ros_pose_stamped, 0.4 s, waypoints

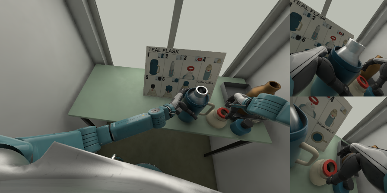R 502 -307 132, 0 0 -100, 97 -24 0, 81, tips 15 -1 125, 24 94 126, 7 95 126. L 488 -139 141, 21 -93 -31, -97 -23 0, 96, tips 15 33 109, 21 -127 110, 4 -127 111. Camera 133 18 642, 55 14 -83, 25 -97 0
right_pose: {position: {x: 0.5020, y: -0.3065, z: 0.1322}, orientation: {x: -0.787, y: -0.617, z: 0.000, w: 0.001}}
right_gripper: {position: 0.0807}
right_thumb: {thumb_x: 0.0149, thumb_y: -0.0013, thumb_z: 0.1246}
right_index: {index_x: 0.0235, index_y: 0.0941, index_z: 0.1256}
right_middle: {middle_x: 0.0065, middle_y: 0.0947, middle_z: 0.1257}
left_pose: {position: {x: 0.4876, y: -0.1390, z: 0.1413}, orientation: {x: 0.634, y: -0.504, z: 0.459, w: 0.365}}
left_gripper: {position: 0.0960}
left_thumb: {thumb_x: 0.0150, thumb_y: 0.0330, thumb_z: 0.1092}
left_index: {index_x: 0.0211, index_y: -0.1266, index_z: 0.1096}
left_middle: {middle_x: 0.0037, middle_y: -0.1273, middle_z: 0.1111}

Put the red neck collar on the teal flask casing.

right_pose: {position: {x: 0.5024, y: -0.3070, z: 0.1320}, orientation: {x: -0.787, y: -0.617, z: -0.003, w: 0.003}}
right_gripper: {position: 0.0806}
right_thumb: {thumb_x: 0.0149, thumb_y: -0.0012, thumb_z: 0.1246}
right_index: {index_x: 0.0235, index_y: 0.0943, index_z: 0.1256}
right_middle: {middle_x: 0.0065, middle_y: 0.0949, middle_z: 0.1257}
left_pose: {position: {x: 0.4856, y: -0.1480, z: 0.1133}, orientation: {x: 0.635, y: -0.503, z: 0.460, w: 0.364}}
left_thumb: {thumb_x: 0.0151, thumb_y: 0.0331, thumb_z: 0.1093}
left_index: {index_x: 0.0211, index_y: -0.1271, index_z: 0.1093}
left_middle: {middle_x: 0.0037, middle_y: -0.1261, middle_z: 0.1108}
